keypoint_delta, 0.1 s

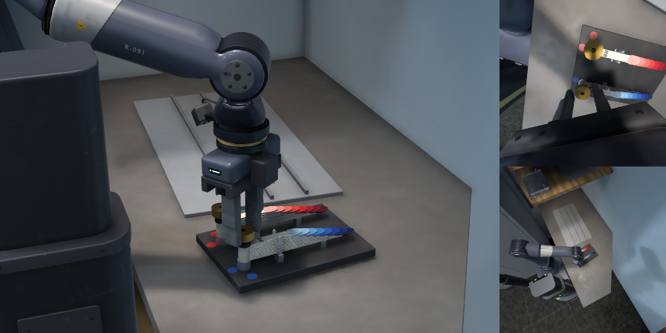R -14 547 950, 0 100 0, 57 0 82, 35. Base. Camera 1402, 0 43 90, 100 1 0

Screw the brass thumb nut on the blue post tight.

R500499501520500528480500470 B500500500
